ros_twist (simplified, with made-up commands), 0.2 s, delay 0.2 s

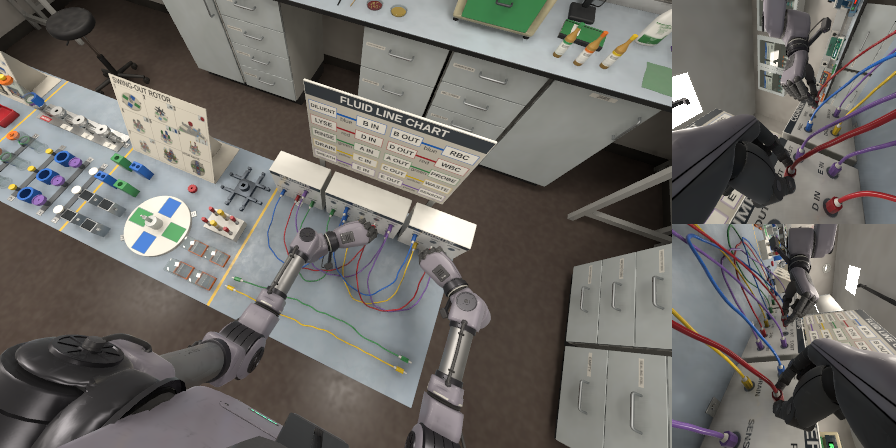R 528 -168 126, 74 5 -67, 14 96 22, 1, tips 13 35 124, 21 58 125, 5 45 63, -12 43 55, -28 40 51. L 525 38 126, 77 -29 -57, -17 77 -61, 1, tips 13 -35 123, 21 -57 126, 5 -45 63, -12 -43 56, -28 -40 51. Base. Camera 211 23 926, 33 15 -93, 42 -91 0

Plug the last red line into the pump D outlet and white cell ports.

right_twist: {linear: {x: 0.014, y: -0.001, z: -0.005}, angular: {x: 0.00, y: 0.00, z: 0.00}}
right_gripper: {position: 0.000}
right_thumb: {thumb_x: 0.000, thumb_y: 0.000, thumb_z: 0.000}
right_index: {index_x: 0.000, index_y: 0.000, index_z: 0.000}
right_middle: {middle_x: 0.000, middle_y: 0.000, middle_z: 0.000}
right_ring: {ring_x: 0.000, ring_y: 0.000, ring_z: 0.000}
right_little: {little_x: 0.000, little_y: 0.000, little_z: 0.000}
left_twist: {linear: {x: 0.012, y: 0.000, z: -0.004}, angular: {x: 0.00, y: 0.00, z: 0.00}}
left_gripper: {position: 0.000}
left_thumb: {thumb_x: 0.000, thumb_y: 0.000, thumb_z: 0.000}
left_index: {index_x: 0.000, index_y: 0.000, index_z: 0.000}
left_middle: {middle_x: 0.000, middle_y: 0.000, middle_z: 0.000}
left_ring: {ring_x: 0.000, ring_y: 0.000, ring_z: 0.000}
left_little: {little_x: 0.000, little_y: 0.000, little_z: 0.000}
cmd_vel: {linear: {x: 0.000, y: 0.000}, angular: {z: 0.00}}
